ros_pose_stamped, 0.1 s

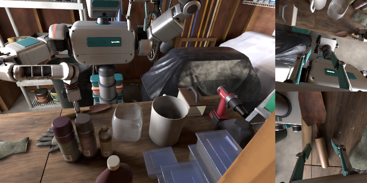R 407 -179 23, 0 0 -100, 96 27 0, 72. L 297 170 466, 0 0 -100, 1 -100 0, 70. Camera 1094 -1 642, -79 19 -58, 20 98 5
right_pose: {position: {x: 0.4072, y: -0.1791, z: 0.0229}, orientation: {x: -0.603, y: -0.798, z: -0.001, w: 0.001}}
right_gripper: {position: 0.0724}
left_pose: {position: {x: 0.2972, y: 0.1704, z: 0.4657}, orientation: {x: 1.000, y: 0.004, z: 0.000, w: 0.001}}
left_gripper: {position: 0.0698}

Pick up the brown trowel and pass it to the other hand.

right_pose: {position: {x: 0.4070, y: -0.1790, z: 0.0230}, orientation: {x: -0.603, y: -0.798, z: -0.001, w: 0.001}}
right_gripper: {position: 0.0324}
left_pose: {position: {x: 0.2972, y: 0.1707, z: 0.4656}, orientation: {x: 1.000, y: 0.004, z: 0.000, w: 0.001}}
